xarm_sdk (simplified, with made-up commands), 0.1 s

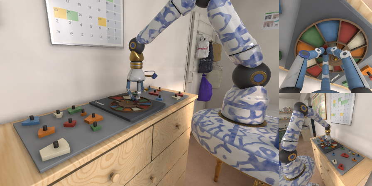R 491 154 52, 1 0 -100, -2 100 0, 7, tips 0 -12 146, 9 5 146, -10 6 147. Base. Camera 26 662 266, 63 -73 -27, -75 -66 2
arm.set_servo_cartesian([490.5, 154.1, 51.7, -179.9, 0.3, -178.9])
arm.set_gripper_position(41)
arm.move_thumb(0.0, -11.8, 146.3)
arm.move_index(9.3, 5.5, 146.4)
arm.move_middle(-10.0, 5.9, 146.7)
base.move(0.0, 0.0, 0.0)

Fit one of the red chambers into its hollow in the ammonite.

arm.set_servo_cartesian([490.6, 154.3, 50.5, -179.9, 0.3, -178.9])
arm.set_gripper_position(0)
arm.move_thumb(0.0, -10.8, 145.8)
arm.move_index(7.8, 4.5, 145.4)
arm.move_middle(-8.5, 4.4, 145.7)
base.move(-0.1, 0.1, 0.0)
